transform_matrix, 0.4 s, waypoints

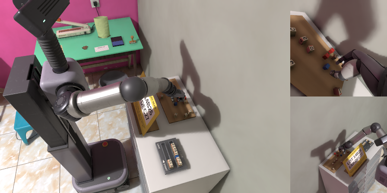R 580 -57 61, 0 0 -100, 100 5 0, 13, tips 12 21 105, 12 57 106, 5 37 62, -8 34 55. Base. Camera 264 -672 899, 14 63 -76, 97 -23 -2
matrix: -0.049 0.999 -0.004 0.580 0.999 0.049 -0.002 -0.057 -0.002 -0.004 -1.000 0.061; gripper: 0.013; thumb: 0.012 0.021 0.105; index: 0.012 0.057 0.106; middle: 0.005 0.037 0.062; ring: -0.008 0.034 0.055
base: 0.000 0.000 0.000

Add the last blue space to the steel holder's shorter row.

matrix: -0.088 0.996 -0.004 0.574 0.996 0.088 -0.001 -0.055 0.000 -0.005 -1.000 0.056; thumb: 0.012 0.022 0.105
